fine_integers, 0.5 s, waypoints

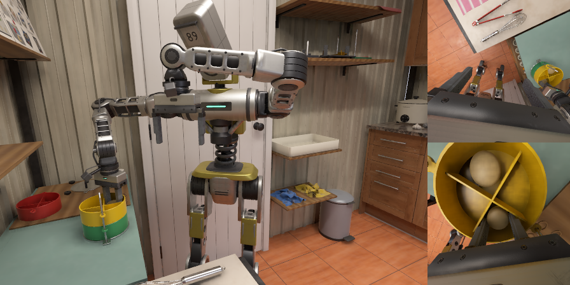R 283 -364 84, 0 0 -100, -13 -99 0, 43. L 403 -31 364, 0 0 -100, 0 -100 0, 110. Base. Camera 983 212 503, -94 -24 -23, -24 97 -3
28286,-36390,8402,-31331,2028,16,4345,40257,-3114,36383,-31416,-7,-4,11000,0,0,0

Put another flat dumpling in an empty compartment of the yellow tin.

28307,-36406,8036,-31332,2040,-11,4845,40250,-3104,36388,-31416,-8,-4,11000,0,0,2
